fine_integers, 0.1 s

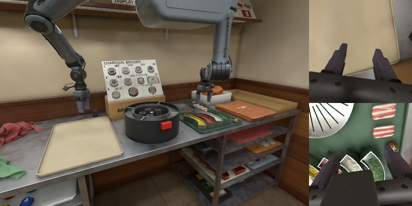R 300 -420 103, 0 0 -100, 2 -100 0, 94. L 458 380 124, 0 0 -100, 85 -53 0, 54. Base. Camera -564 373 448, 87 -40 -30, -42 -91 -1
29976,-41980,10258,31382,351,10,9400,45777,38049,12447,27468,15211,-49,5353,0,0,0

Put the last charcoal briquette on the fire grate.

29971,-41996,10264,31381,351,6,9400,47691,42194,11436,26740,16442,-56,5353,-18,20,-1
